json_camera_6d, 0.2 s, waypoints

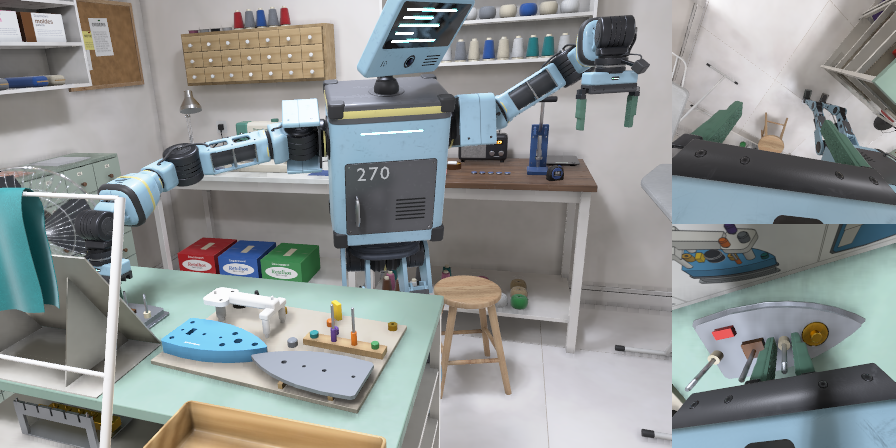R -540 201 1245, 5 95 31, -94 -7 35, 22. L 649 -242 1240, 5 95 31, -100 7 -5, 110. Base. Camera 1460, -5 -95 -31
{"right": {"position": [-0.540, 0.201, 1.245], "rotation": [-0.351, 0.303, -0.886, -0.935, -0.067, 0.348], "gripper": 0.022}, "left": {"position": [0.649, -0.242, 1.240], "rotation": [0.074, 0.303, -0.950, -0.996, 0.073, -0.054], "gripper": 0.110}, "base": [0.000, 0.000, 0.000]}

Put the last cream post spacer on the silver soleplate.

{"right": {"position": [-0.540, 0.201, 1.245], "rotation": [-0.351, 0.303, -0.886, -0.935, -0.067, 0.348], "gripper": 0.030}, "left": {"position": [0.648, -0.242, 1.240], "rotation": [0.074, 0.304, -0.950, -0.996, 0.073, -0.054], "gripper": 0.110}, "base": [0.000, 0.000, 0.000]}
